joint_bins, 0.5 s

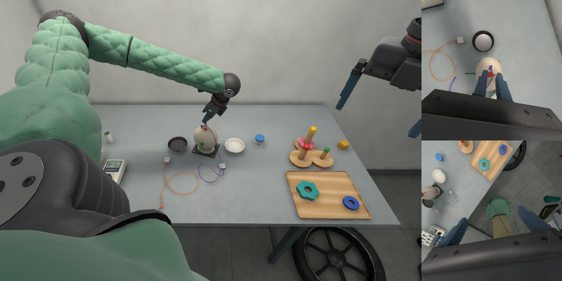R joints 102 30 -79 124 107 -98 96, 543 13 538, 0 0 -100, 0 -100 0, 110. L joints 98 68 -120 114 72 -91 -32, 629 515 196, -14 41 -90, 98 19 -6, 19. Torso joints 817. Camera 125 57 777, 52 45 -73, 65 -76 0

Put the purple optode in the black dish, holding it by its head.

128 128 128 128 128 128 127 255 118 143 139 114 164 156 113 43 128
